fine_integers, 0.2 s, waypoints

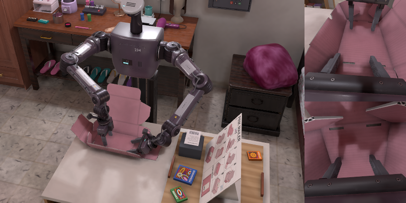R 518 -28 23, 0 10 -99, -100 1 0, 70. L 537 114 17, 0 -87 -49, -100 0 0, 73. Base. Camera 1827 581 1450, -75 -20 -63, -27 96 1
51771,-2842,2298,-21646,21757,1092,6964,53711,11399,1712,15797,-15791,9228,7314,0,0,0

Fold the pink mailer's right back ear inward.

51939,-2913,950,-21660,21698,1086,6924,53242,11668,-368,16177,-16033,8945,7315,-4,5,6
